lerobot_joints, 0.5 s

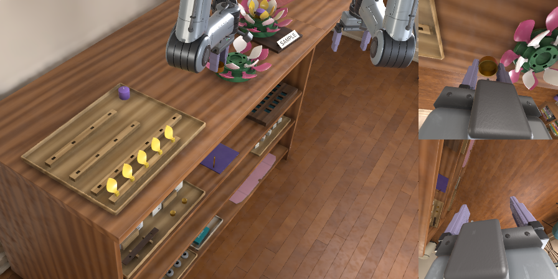R joints -26 -4 9 119 4 -93 -14, 273 -296 176, 0 0 -100, 0 -100 0, 94. L joints -22 12 -28 111 25 -85 55, 260 159 128, 1 2 -100, 76 -65 -1, 43. Torso joints 674. Base. Camera -1084 437 1071, 71 -14 -69, -14 -99 6
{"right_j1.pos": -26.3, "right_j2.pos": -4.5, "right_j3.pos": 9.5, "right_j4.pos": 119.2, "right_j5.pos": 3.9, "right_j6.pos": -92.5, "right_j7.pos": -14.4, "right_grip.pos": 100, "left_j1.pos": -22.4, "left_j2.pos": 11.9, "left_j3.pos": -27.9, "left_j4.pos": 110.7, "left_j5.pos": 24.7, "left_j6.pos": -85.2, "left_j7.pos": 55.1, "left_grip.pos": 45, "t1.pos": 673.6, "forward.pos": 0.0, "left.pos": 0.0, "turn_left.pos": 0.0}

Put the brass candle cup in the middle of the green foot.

{"right_j1.pos": -26.3, "right_j2.pos": -4.6, "right_j3.pos": 9.6, "right_j4.pos": 119.2, "right_j5.pos": 3.9, "right_j6.pos": -92.5, "right_j7.pos": -14.5, "right_grip.pos": 100, "left_j1.pos": -1.8, "left_j2.pos": 2.5, "left_j3.pos": -33.7, "left_j4.pos": 90.1, "left_j5.pos": 24.3, "left_j6.pos": -86.4, "left_j7.pos": 59.1, "left_grip.pos": 35, "t1.pos": 673.7, "forward.pos": -0.1, "left.pos": -0.1, "turn_left.pos": 0.0}
